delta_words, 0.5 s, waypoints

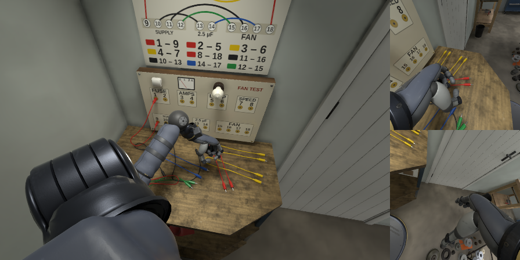R 361 568 -25, -7 99 -13, 68 14 72, 96, tips 15 -12 123, 21 106 124, 4 106 125, -13 107 122, -28 104 102. L 68 589 395, 14 87 -48, -88 -12 -47, 7, tips 18 -31 106, 18 -63 108, 6 -43 74, -10 -40 66, -21 -39 59. Base. Head 49 46. Camera 728, 0 72 70, 100 0 0

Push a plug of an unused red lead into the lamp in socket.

R right 0t500500500r500500500 L right 42 down 52 near 13 tipaway 3 cw 17 tipright 6 open 1t500500500i500501500m500500500r500500500l500500500 B500500500 E499500
